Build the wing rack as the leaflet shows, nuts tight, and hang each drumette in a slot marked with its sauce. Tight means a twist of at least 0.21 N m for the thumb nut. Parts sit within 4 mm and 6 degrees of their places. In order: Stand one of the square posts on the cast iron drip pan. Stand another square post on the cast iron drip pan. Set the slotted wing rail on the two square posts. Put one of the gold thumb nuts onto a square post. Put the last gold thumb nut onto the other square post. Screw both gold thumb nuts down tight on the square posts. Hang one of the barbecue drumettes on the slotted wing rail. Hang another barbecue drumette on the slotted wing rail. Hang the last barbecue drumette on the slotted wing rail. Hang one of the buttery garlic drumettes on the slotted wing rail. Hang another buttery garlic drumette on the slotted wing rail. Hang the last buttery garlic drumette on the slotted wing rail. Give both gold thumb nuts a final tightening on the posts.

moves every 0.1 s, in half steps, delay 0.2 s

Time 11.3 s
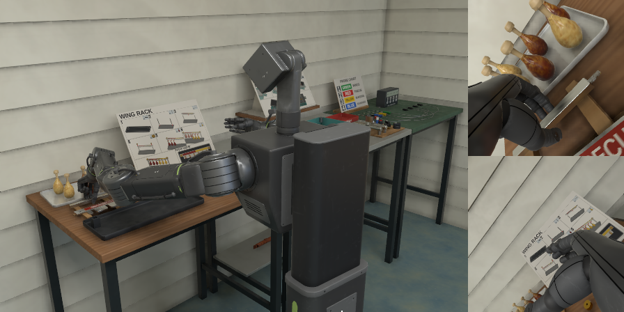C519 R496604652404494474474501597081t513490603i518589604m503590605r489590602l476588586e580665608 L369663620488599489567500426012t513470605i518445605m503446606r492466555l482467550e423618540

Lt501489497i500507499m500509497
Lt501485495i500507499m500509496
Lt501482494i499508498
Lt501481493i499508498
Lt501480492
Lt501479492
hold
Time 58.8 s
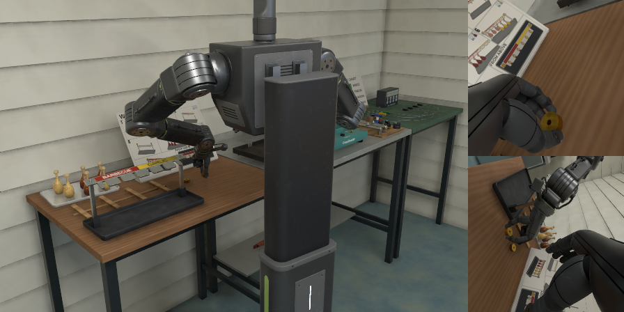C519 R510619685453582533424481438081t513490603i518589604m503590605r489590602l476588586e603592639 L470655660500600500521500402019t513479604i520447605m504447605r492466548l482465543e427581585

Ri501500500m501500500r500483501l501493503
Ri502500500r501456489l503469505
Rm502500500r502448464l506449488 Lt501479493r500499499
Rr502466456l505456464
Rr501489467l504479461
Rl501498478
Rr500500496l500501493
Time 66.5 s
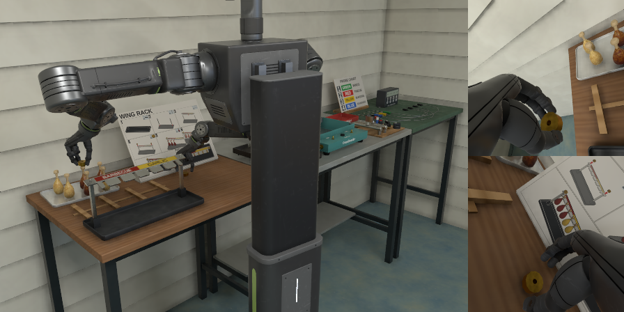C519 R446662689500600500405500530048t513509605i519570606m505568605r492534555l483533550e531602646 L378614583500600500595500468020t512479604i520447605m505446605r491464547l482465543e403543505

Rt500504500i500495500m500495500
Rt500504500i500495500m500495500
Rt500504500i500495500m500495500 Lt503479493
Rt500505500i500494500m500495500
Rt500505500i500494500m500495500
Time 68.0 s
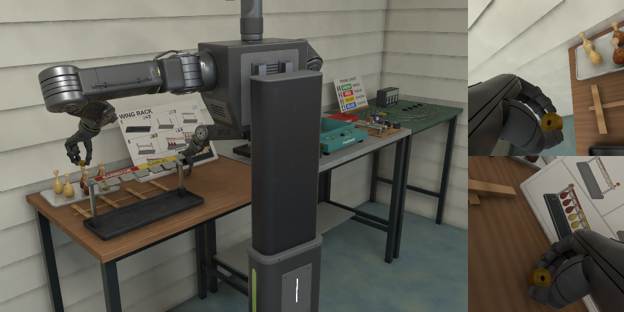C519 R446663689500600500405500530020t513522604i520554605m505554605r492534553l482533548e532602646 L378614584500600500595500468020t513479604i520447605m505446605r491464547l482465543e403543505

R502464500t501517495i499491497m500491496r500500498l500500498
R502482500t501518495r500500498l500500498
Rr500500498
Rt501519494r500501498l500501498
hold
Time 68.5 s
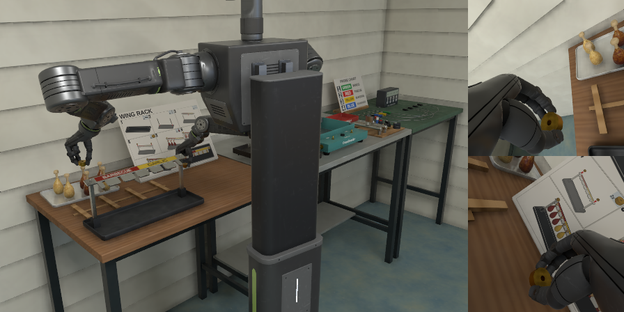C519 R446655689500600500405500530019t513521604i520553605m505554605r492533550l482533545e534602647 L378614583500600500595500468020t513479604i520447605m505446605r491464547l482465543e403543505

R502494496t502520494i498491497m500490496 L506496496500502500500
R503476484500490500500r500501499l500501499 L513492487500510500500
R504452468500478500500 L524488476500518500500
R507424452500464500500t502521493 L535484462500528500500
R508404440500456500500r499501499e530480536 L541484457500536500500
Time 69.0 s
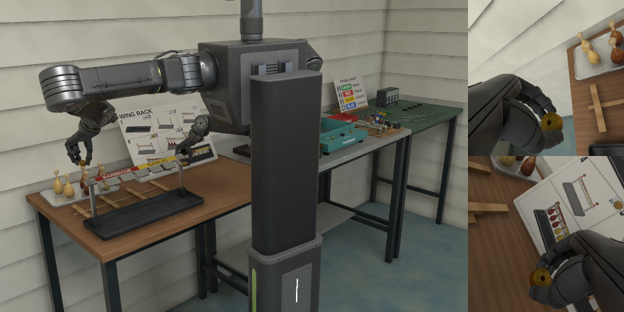C519 R446652687500600500403500525019t513521604i520553605m505554605r492535547l482535543e535603648 L380614582500600499593500463020t513479604i520447605m505446605r491464547l482465543e405542502

R507394432500450500500e525472544 L535498462502532500500
R507392430498446500500e515468545 L526514474502522500500
R505396426498444500500e508458551 L513516487
R506400422498442500500e506440563
R508408418498438498500e499426566 L502502498
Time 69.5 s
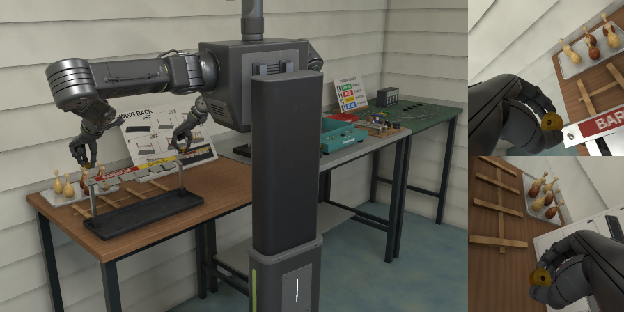C519 R447627670499600501401500483019t514522604i520553605m505554605r491536547l482535543e540598656 L386614575500600500584501445020t514479604i520447605m505446605r491464547l482465543e413539493

R510418413498434498500e492422562
R510436411496432498500e482428549
R510452411496432500500e473436536
R508472410496432500500e468444524
R508486410498434500500e461450515
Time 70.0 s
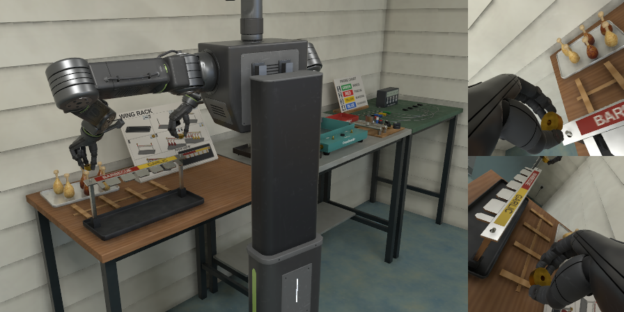C519 R448612653500600501419500441019t514522604i520553605m505554605r491536547l482535543e539582669 L386615574500600500584500445020t514479604i520447605m505446605r491464547l482465543e413539493

R508494414498436500500e457452511
R508498422498442500500e455456507
R506512440498456500500e462466501
R505524460498470500500e472478498 Lt501479494m500511495
R505522480e484488499
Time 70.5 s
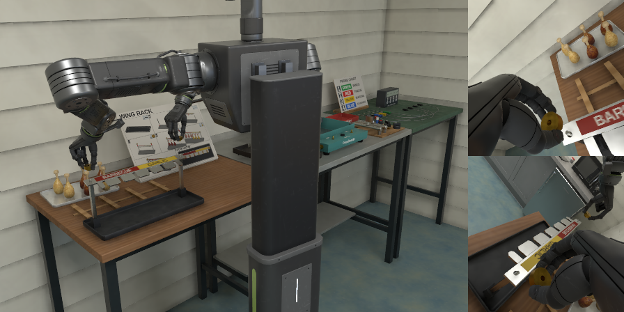C519 R449612635500600500454500411019t514522604i520553605m505554605r491536547l482535543e530572671 L386615574500600500584500445020t514479604i520447605m505446605r491464547l482465543e413539493

R505512492500494500500e492496499
R504502498
Lt501484496i498507498m499507497
hold
hold
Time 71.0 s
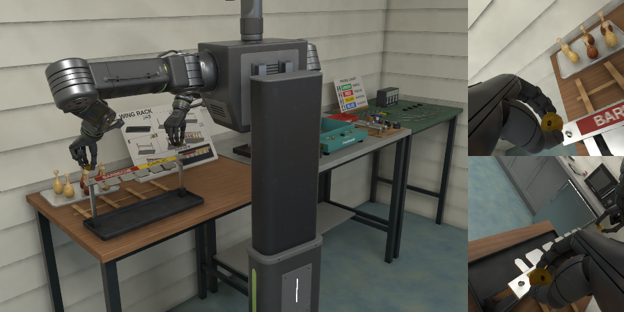C519 R449615632500600500460500408019t514522604i520553605m505554605r491536547l482535543e528570671 L386615575500600500584500445020t513480605i520447605m506447605r491464547l482465543e413539493

hold
L504498500
R504498500 L506498500
hold
Rt501520494i498490497r500501500
hold
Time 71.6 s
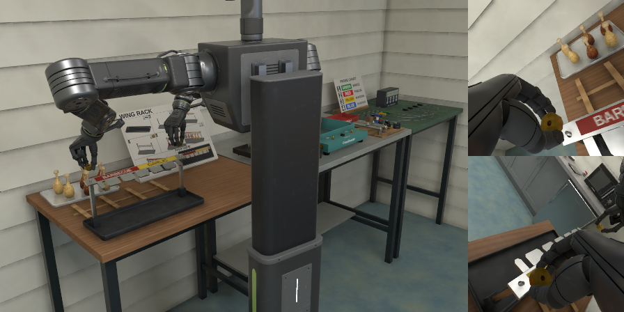C519 R449615632500600500460500408019t514522604i520553605m505554605r491536547l482535543e528570671 L386615575500600500584500445020t513480605i519447605m506447605r491464547l482465543e413539493

hold
R506518498 L504516498
R508534497 L504534496498502500500
R508540495 L504538496
R506532496 L502528496t500483496m500508497
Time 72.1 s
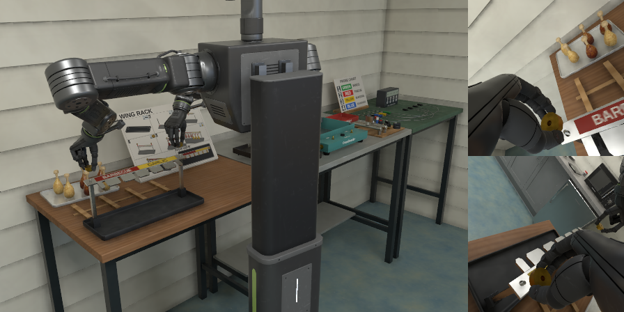C519 R450617632500600500460500408019t513522604i519553605m505554605r491536547l482535543e529572671 L387617574500600500584500445020t513480605i519447605m506447605r491464547l482465543e412539494

R504520496 L502516498t500481495i499509497m499509496
R502512496 L500510498t500484496i499507498m499507497
R502508498 L502508498
R504510500 L504510498m500508497
Li499508498
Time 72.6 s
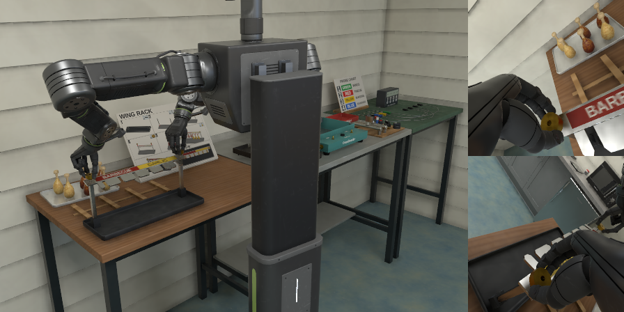C519 R450623631500600500460500408019t513522604i519553605m505554605r491536547l482535543e529574670 L386622574500600499583500445020t513480605i520447605m505447605r491464547l482465543e411540496

hold
hold
hold
L502498500
L502500500500504500500
L502498500500516500500
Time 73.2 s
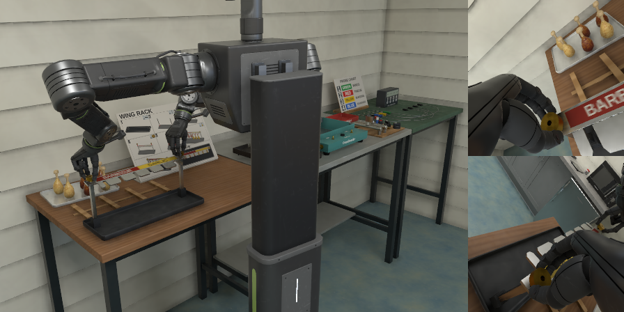C519 R450624632500600500460500408019t513522604i519553605m505554605r491536547l482535543e529575670 L387623574500600499583500445020t513480605i520447605m505446605r491464547l482465543e410540496

L502498498500532500500
L504498498500562500500t500483495
L506498498500584498500t500481495i498509497m500509496
Rt500520493 L506498498502580500500t500479493i498510496m500510495
L504496500502564500500
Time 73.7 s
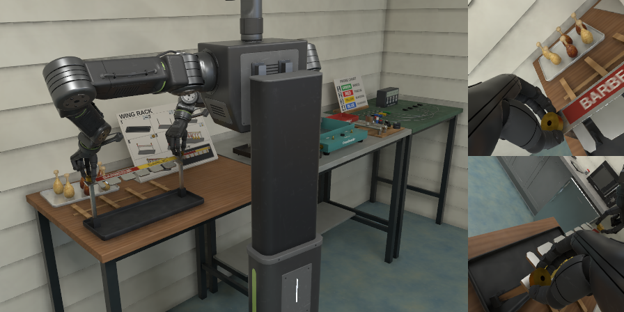C519 R450624632500600500460500408019t513522604i519553605m505554605r491536547l482535543e529575670 L387624574501600498554498416020t514479605i519447605m505447605r491464547l482465543e412537495

L502496500502548500500t500478493
L502496500502542500500e482468527
L502496500502542500500
L502498498500546502500
L504498498500554502500
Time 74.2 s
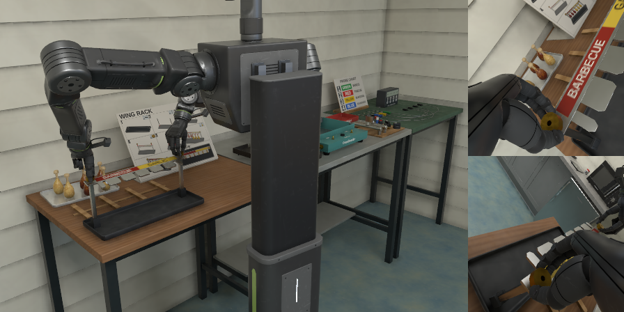C519 R450624632500600500460500408019t513522604i519553605m505554605r491536547l482535543e529575670 L387624574501600499519499402020t514479605i519447605m506447605r491464547l482465543e409529500

L506496500502562500500
L506496500502570498500
L506496500500586498500
L506496500500600500500
L506496500500608500500
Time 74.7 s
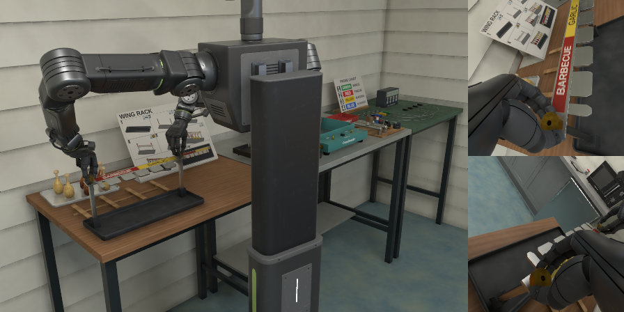C519 R450624631500600500460500408019t513522604i519553605m505554605r491536547l482535543e529575670 L387624574500600499465499406020t514479605i519447605m506447605r491464547l482465543e407536500

L506496498500610500500
L504496498500612500500
L504496496500600500500t498479493i499510497m499510496
L504496498498566500500
L504496498498530500500
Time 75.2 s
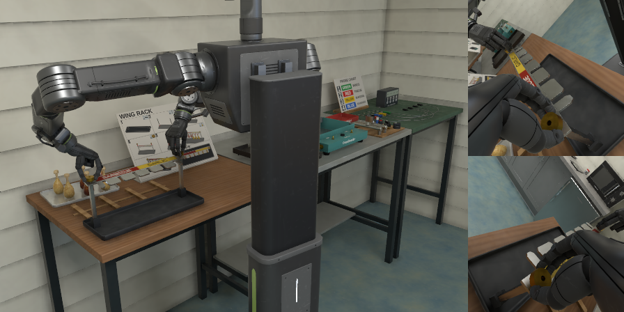C519 R450624632500600500460500408019t512522604i519553605m505554605r491536547l482535543e530575670 L387624574500600501410500456020t514479605i519447605m505447605r491464547l482465543e400545511

hold
hold
hold
hold
hold
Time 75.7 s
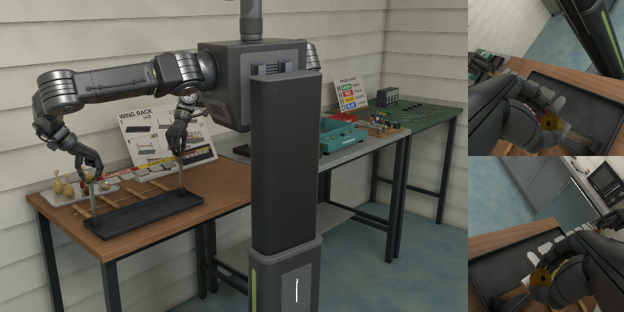C519 R450624632500600500460500408019t512522604i519553605m505554605r491536547l482535543e530575670 L387624573500600500405500468019t512479604i519448605m505446605r491464547l482465543e399547513

R502498500 L502496500t500486496i499506498m500508497
R502498500500504500500 Lt500497499i500501499m500502499
R502498500500516500500 L502496500500498500500t500501500i500499500m500499500
R502500500500534500500 Lt500501500i500499500m500499500
R502500500500562500500t502520494 L502498500500496500500t500501500i500498500m500498500
R504500498500588500500 L504498500500492500500t500502500i500497500m500498500
R504500498500604500500 L504498498500484502500t500506500i500492500m500493500r500500501l500500501
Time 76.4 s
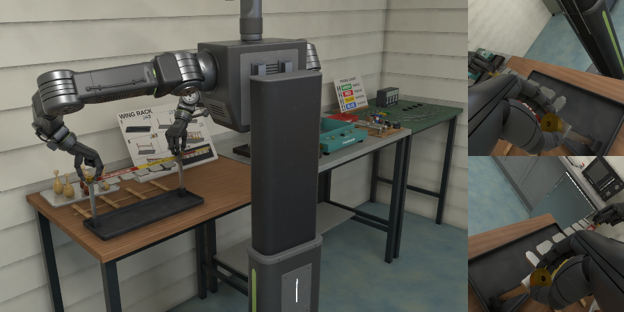C519 R450624632500600500448500415019t511522604i519553605m505554605r491536547l482535543e533575671 L387624574500600500406500467024t512481605i520446605m505444605r491464547l482465543e399547513

R504500498500608502500 L504498498500470502500t500504500i500492500m500493500r500501504l500501503
R502500498500610502500t504520494i499491497 L502498498500434500500r500501503l500501502
R502500498500612502500 L502498500500400500500t501500500r500501505l501501504
R502498500500614502500e487552463 L500498500500376500500l500500503
R502498500502610502500e464526473 L502496498502372502500r500501504
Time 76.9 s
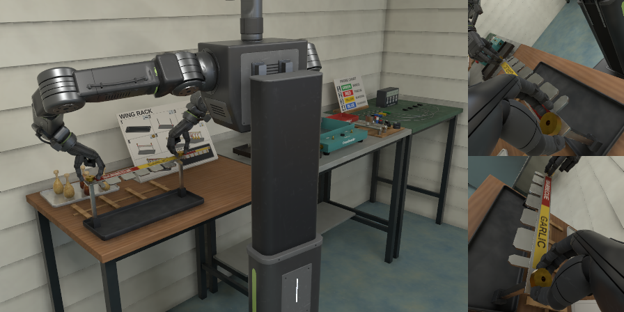C519 R450624632501600500401501487019t512521604i519553605m505554605r491536547l482535543e540582669 L387624574500600499424499435036t512485604i520437605m505436605r491465551l482466546e402543507

R502498498502594502500e444482494 L502496498502388502500l500500501
R500498496502574500500e420414522 L502496498502410500500
R500498498500562500500e397354533 L502498500502424500500
R502498502502556498500e388332518 L500500500500432502500l500500501e501458508
R504498506502550498500e404358497 L502498500502444502500
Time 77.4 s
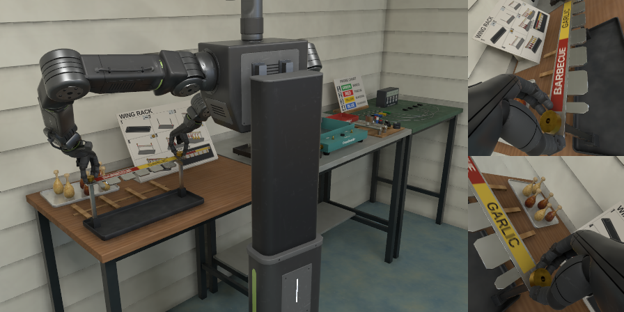C519 R450624631499600499413500549019t512521604i519553605m505554605r491536547l482535543e527573669 L387624573500600499491499400036t513485605i520437605m505436605r491466555l482466549e408532500

R506498506502540498500e425392483 L508494503504456500500
R506498502500534498500e440418476 L510494503504462498500l501501500
R506498500500532498500e446434470 L506496502502462500500e514528477
R504498500500532498500e452446469 L502498500500460502500l501501500e507518486
R502498500500532500500e456454467 L502498500500460502500l500500501e509526485
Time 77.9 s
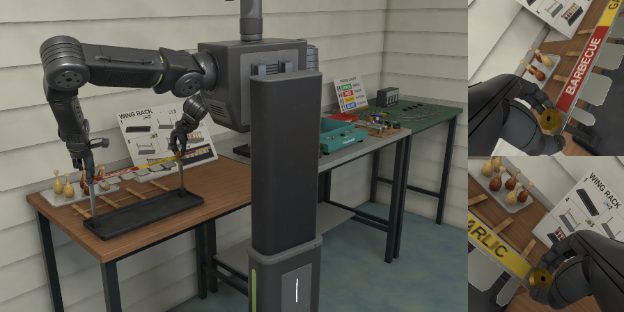C519 R450624632500600500434500575019t512521604i519553605m505554605r491536547l482535543e510548667 L387624573501600499530499405036t513485605i520437605m505436605r491466555l482467549e410530498

R502498500500530500500e460462467 L502498500500454500500
R502498500500520500500t504521494 L502498500500426500500
L502498500500406502500
L502496502502426504500
L502496502502462504500
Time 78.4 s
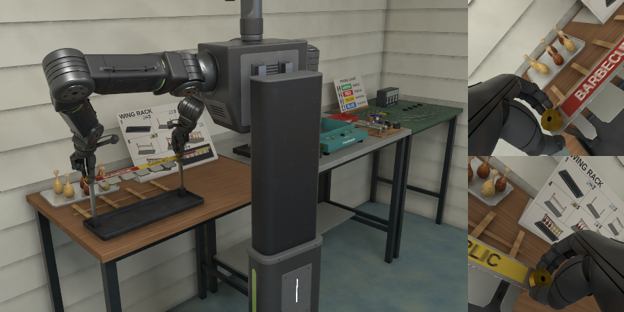C519 R450624632500600500452500588019t513522604i520553605m505554605r491536547l482535543e503541661 L387624573501600499573499432036t513485605i520437605m505436605r491466555l482467550e411537496

hold
hold
hold
hold
Rt501514496i499493498m499493497 L504498502t500496500i500503500m500504500
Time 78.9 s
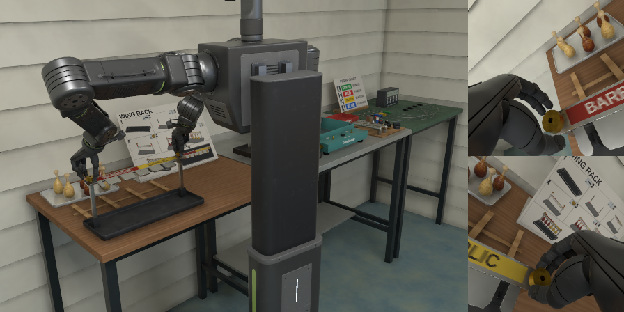C519 R450624632500600500452500588019t514522605i520553605m505554605r491536547l482535543e503541661 L386624574500600500583500445036t513485605i520437605m505436605r491466555l482467550e410539497

R506498500t500504499i500498499m500498499 L502498504t500495500i500504500m500505500
R506498500500498500500t500499500i500501500m500501500 L502500504t500495500i500504500m500505500
Rt500499500i500501500 L502500502500502498500t500495500i500504500m500505500
R504498498500496500500t500499500i500502500m500502500 Lt500496500i500504500m500505500
R502498498500492500500t500498500i500502500m500502500 L504498498500502500500t499500500i500504500m500506500
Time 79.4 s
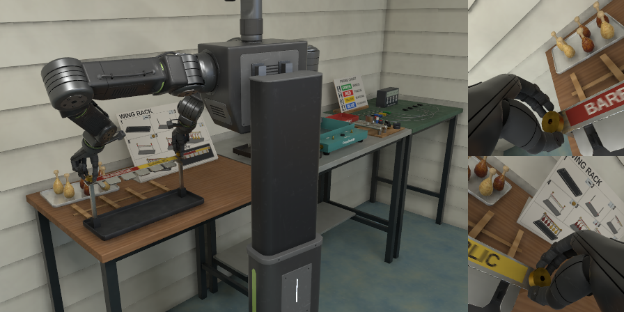C519 R450624632500600500451500587023t514519605i520555605m505556605r491536547l482535543e503541662 L386624574500600500583500444024t513480605i520442605m505443606r491466555l482467550e409539497

R502498498500484500500t500494500i500507500m500507500r500500501l500500501 L504498498500504500500t500501500i500504500m500501500
R502498500500470500500t499495500i500507500m500507500r500498503l500499503 L504498498500506500500i500504500
R502498500500434502500t499497500r500498506l500498505e529474522 L502498500500514500500i500505500
R502498500500400502500r500499503l500499503 L502498500500528500500t500493499i500501500m500504499
R504498498500382500500i500501500r500500502e550452534 L504500500500560500500t500488498i499503499m500507498r500500498l501500498
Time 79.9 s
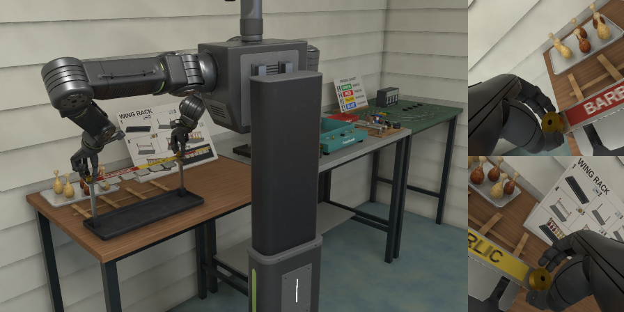C519 R449624632500600500434500575036t513515605i520563605m505563605r491535550l482534546e506539664 L386624574501600500580499441023t513481605i520446606m505445606r491466555l482467550e410539497

R506498498500382500500r500500502l501500501 L506500498498590500500t500488497
R506498498500404500500t500501500e533458516 L504498498500588500500t500487497i499505498r500500497l501500498
R504498500498432500500l500500501 L500496500504564500500t500486496i499506498m500508497l501500498
R502498500498454500500r500500502l500500501 L500496500504542500500t500484495i499508497m500509496r500500498
R502498500498466500500l500500501 L502498500502534500500r500500498l500500498e482468531
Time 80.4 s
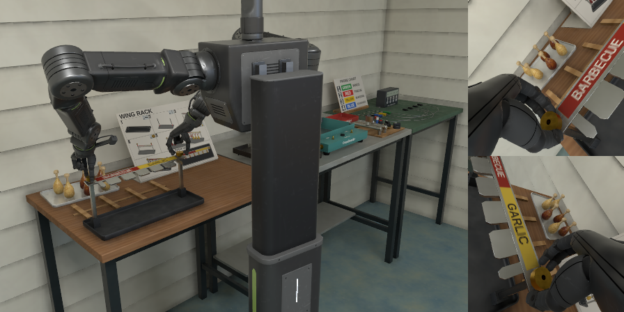C519 R450624632500600500400500503036t513515605i520563605m505564605r491534554l482533548e514530669 L387624574501600499536499407020t513478604i519446605m505446606r492467552l483467547e409531498

R504498500500468502500l500500501 L504498500500532500500t500486496i499506498m500508497r500500498l500500498e482474531
R506498500500470502500l500500501 L504496500500532502500r500500498
R504498498500468500500r500499501 L504496500500530502500t499486496r500500498l500500498
R504500498500468500500l501500501 L504498500502532500500r500499498
R502498498500456500500 L504498500500544500500
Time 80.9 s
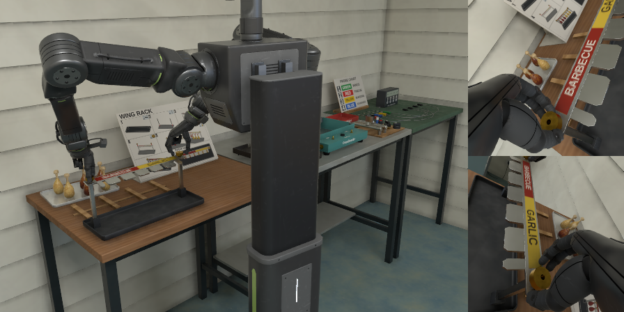C519 R450624632500600500402500480036t513515605i520563605m505564605r492534555l482533549e515526668 L386624574500600499514499401020t514478604i519446605m505446605r492467550l482467545e407528502

R502500498500426500500 L504498500500576500500
R500498498500396500500e460482465 L506498502500606500500r500499499l500499499
R502498498500378500500e464508475 L506496502502626498500t499484495i499508498m500510496
R506500502500384498500e475534490 L504496502502632498500t499481494i499509497
R510502505502424498500 L504496500500634498500t499480493m499511495r500499499l500499499
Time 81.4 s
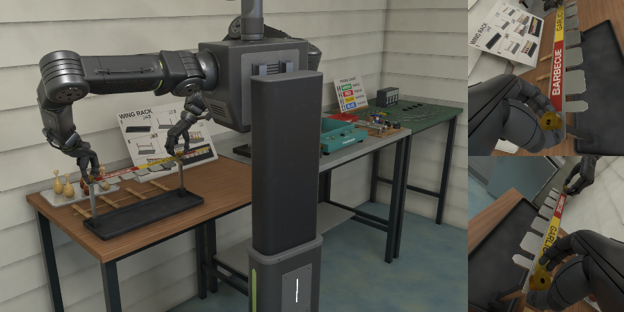C519 R449623631499600500440499420036t513515605i520563605m505564605r492533556l482533550e509523664 L387624574500600500445499417020t513478604i519446605m505446605r492465548l482466543e405538503

R508500505500464498500 L504496500500620498500
L504496498498578500500t500480494l500499500
L504496498498536500500
hold
Lt499484495i499507498m501509496
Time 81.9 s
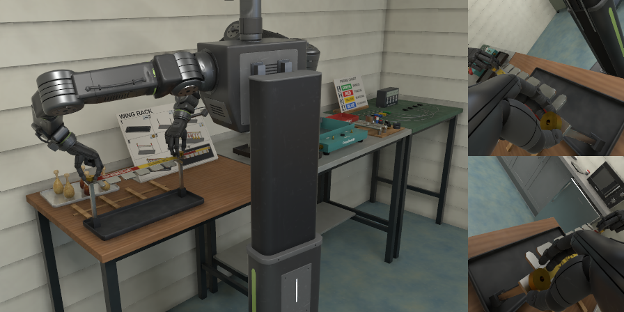C519 R450624632500600500461500408036t513515605i520563605m505564605r492533556l482533550e508527663 L387624575501600500405501468019t513478604i520447605m504446605r492464547l481465543e398547513

Lt499487496i500505498
R504500500
hold
R504500500 Li499505499m499508497
L506496498
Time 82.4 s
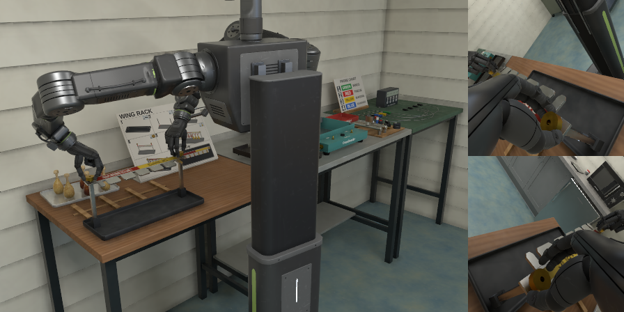C519 R450624632500600500461500408036t513515605i520563605m505564605r492533556l482533550e508527663 L387624575501600500405501468020t513479604i520447604m506446605r492464547l481465543e398547514

hold
hold
hold
R504500502t500505500i500496500m500496500 Lt499491498i499503499m500506498
R504500502502502500500t500506500i500495500m500495500e504506504 Lt500498500i500501500m500501500
Ri500495500m500495500e507512509 L502496500500498502500t500501500i500499500m500499500
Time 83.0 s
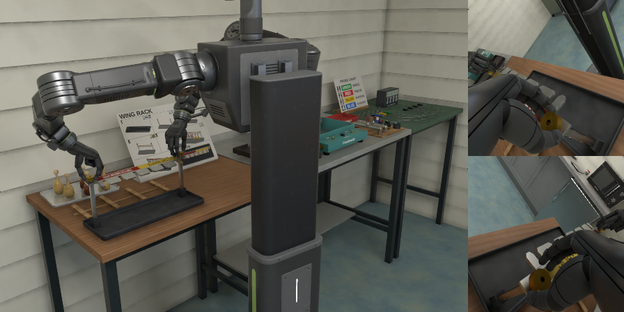C519 R450624632500600500461500408034t513516605i520563605m505563605r492533556l482533550e508527663 L387624574501600500405501468020t513479604i520446605m505446606r492464547l481465543e398547514

R502498500500502502500t500505500i500495500m500495500 Lt500501500i500498500m500498500
Rt499505500i500495500m500495500 L504496500500496500500t500501500i500498500
R502498500500502500500t499500500i500495500m500495500 L504496498500492500500t500502500i500497500m500498500
R502498498500504500500t500504499i500498500m500498500 L502498498500484500500t500506500i500493500m500492500r500500501l500500501
R504500498500508500500t501513496i499496498m500496498r500500498l500500499 L502500498500470500500i500493500r500503503l501502504
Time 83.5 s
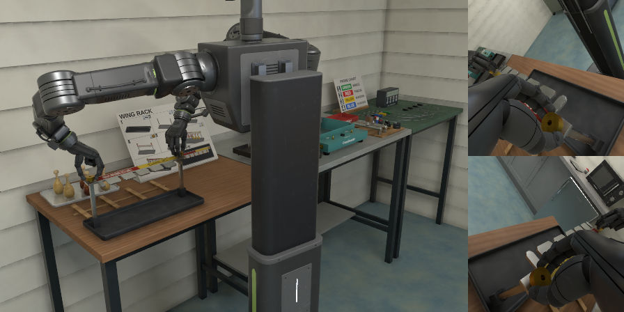C519 R450624632500600500459500409023t513520605i520555606m505556606r492533556l482533550e509528665 L387623574500600500407500464027t513482605i520443605m505442606r492464547l481465543e399547513

R504500498500516500500t502522493i499493497m500493496r500500497l500500498 L504500500500436500500t500502500m500495499r500501505l500501503
R504498500500530500500t502522493i498491497m499490496 L504498500500400500500r500501503l501501504
R504498500500564500500i498490497m499489496r500500497l501500498 L502496500500376502500r500500502l500501503
R504498498500596500500l501500498 L502496498500372502500r500500502
R504498500500600500500r500500498 L502496498502388502500r500500502l500501502
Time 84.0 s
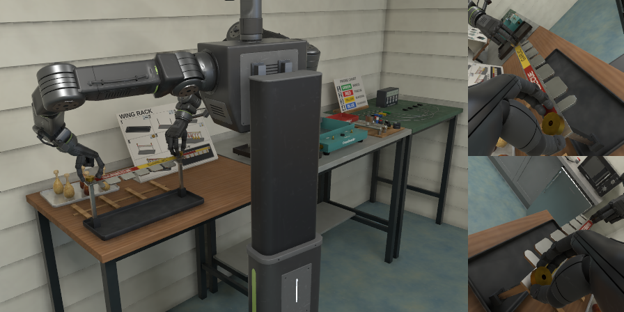C519 R450624632500600500442500419020t513524604i520555605m505556605r492533553l482533548e511526665 L387624575500600499439499421036t513485605i520437605m505436605r492466552l482467548e403540505

R504498502500586500500t503520493i499490497r500500498l500500498 L502496498502410500500
R502498502500574502500 L502498500502426500500r500500502
R502498502500566502500r500500498l500500498 L500500498502434502500
R502498500502554500500e494500496 L502498500502446502500e492454522
R504498500502542500500 L508494503502460500500r500500501
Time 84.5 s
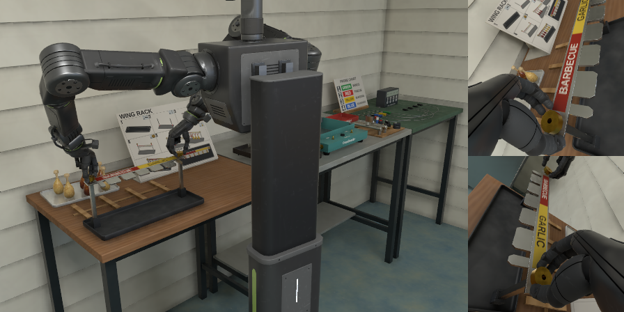C519 R450624632500600500404500473019t513524604i520555605m505556605r492533550l482533545e511522664 L386624574500600498507498400036t513485605i520437605m505436605r492466555l482468550e407529501

R504498498500534500500t501520493r500501499l500501499e500512504 L510494505502466498500
R504498498500532500500e503516508 L506496502502468500500
R502498498500532500500 L502498500502466502500e514530475
R504498498500532500500e505522510 L502500500500468502500
R504498500500530500500r500501499l500501499e505528510 L502500500500468502500
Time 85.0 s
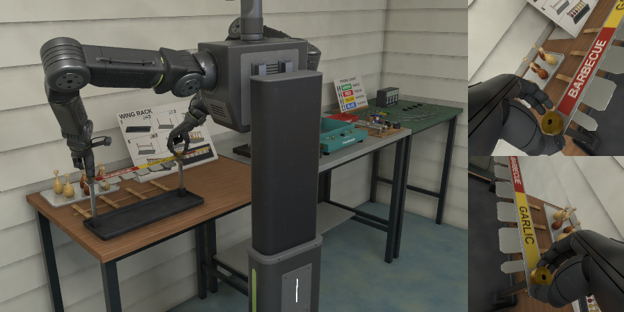C519 R450624632500600500400500505019t513524604i520555605m505556605r492534549l482534544e511524665 L387623574500600500537499407036t513485605i520437605m505436605r492466555l482468550e409530499

R504498500500532500500e509532515 L504498502500466500500
R502498500500556502500e505562514 L504500500500442500500
R502498500500592502500e493592508 L504498500500410500500
R504498500500618500500m500489495r499501499 L500496500502414502500
R506498500500628498500e441554460 L500494500502448504500
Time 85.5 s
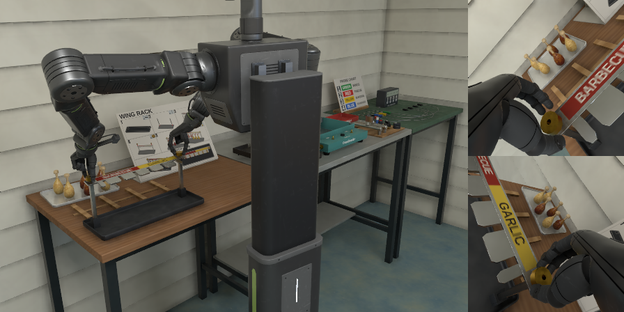C519 R449624633499600500409500541019t513524604i520555605m505556605r492535548l482535543e513535669 L387624574501600499569498427036t513485605i520437605m505436605r492466555l482468550e410536496

R504498498502600500500e437512449
R502498496504556500500
hold
hold
hold
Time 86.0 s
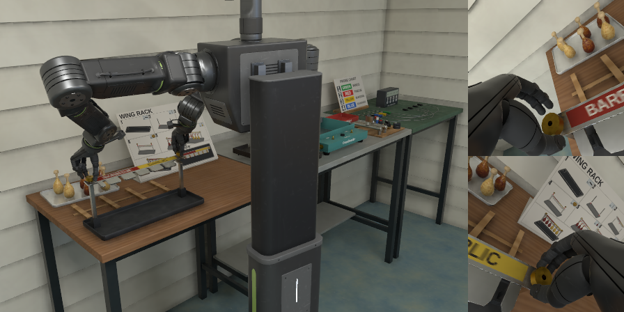C519 R450624632500600500452500588019t513524604i520555605m505556605r491536547l482535543e504542662 L386623574500600500583500445036t513485605i520437605m505436605r492466555l482468550e409538498

hold
hold
L502500498
L502502496
L502502498
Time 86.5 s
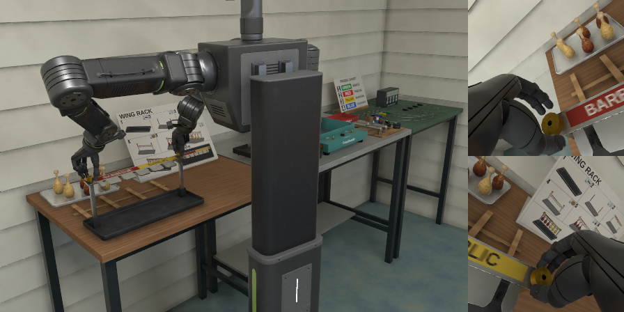C519 R450624633500600500452500588019t513524604i520555605m505556605r491536547l482535543e503542662 L386623574500600500583500445036t513485605i520437605m505436605r492466555l482468550e409538498

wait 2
Rt502518494i499491498m500490496 Lt500499500i500501500m500501500
Rt501508498i499496499m500495498 Lt500495500i500505500m500505500
R504498500500498500500t500499500i500501500m500501500
R504498500500496500500 L504498498500502498500t500495500i500505500m500505500
R504498500500496500500t500499500i500502500m500502500 Lt500496500i500505500m500505500
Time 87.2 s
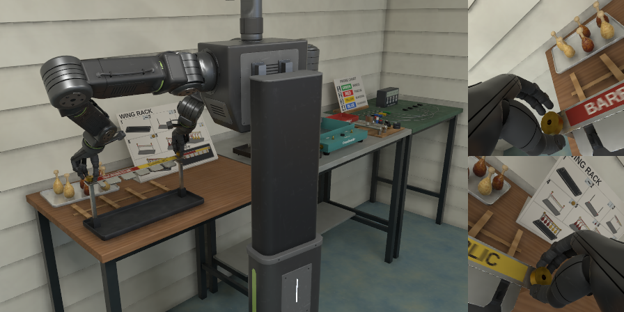C519 R450624633500600500452500588021t513523604i520555605m505556605r491536547l482535543e503541662 L386624574500600500583500445031t513483605i520440605m505439605r492466555l482468550e409538498

R502498500500494502500t500499500i500502500m500502500 L502498498500502500500t500496500i500505500m500504500
R502498500500484502500t500497500i500504500m500504500 L502498500500504502500t500498500i500505500m500505500
R504498500500468500500t500494500i500506500m500505500r500500503l500499503 L502498500500506500500i500501500m501500500
R504498498500434500500r500499503e529474522 L504498500500514500500t500490498i499504499m500503499r500500499
R502498498500400500500r500499506l501498505e544458531 L504498500500530500500t501481494i498507497m500506497r500500497l501499498
